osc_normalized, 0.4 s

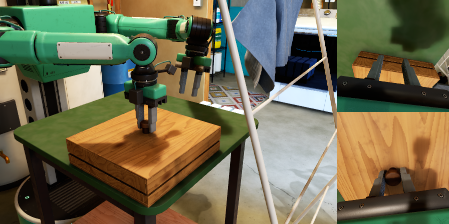R 753 -171 97, 1 0 -100, 100 0 1, 31. L 723 72 125, -1 -26 -97, 100 1 -1, 40. Base. Camera 1243 -689 435, -58 72 -39, 78 62 -1

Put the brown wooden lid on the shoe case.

[-0.006, -0.001, -0.060, 0.000, 0.000, 0.000, 1.00, 0.000, 0.000, 0.000, 0.000, 0.000, 0.000, 0.27, 0.000, 0.000, 0.000]
